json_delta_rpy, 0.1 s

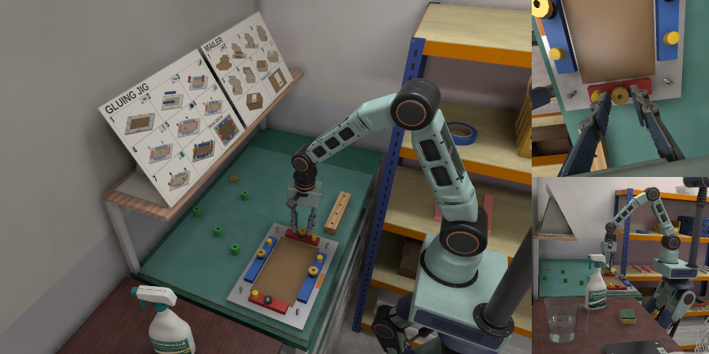R 472 -37 86, 1 0 -100, 99 13 1, 35. Base. Camera 186 829 1010, 34 -71 -62, -91 -41 -3

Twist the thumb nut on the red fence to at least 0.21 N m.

{"arm": {"position": {"x": -0.5, "y": -0.6, "z": -0.1}, "rotation": {"roll": -0.5, "pitch": 0.0, "yaw": 12.0}}}
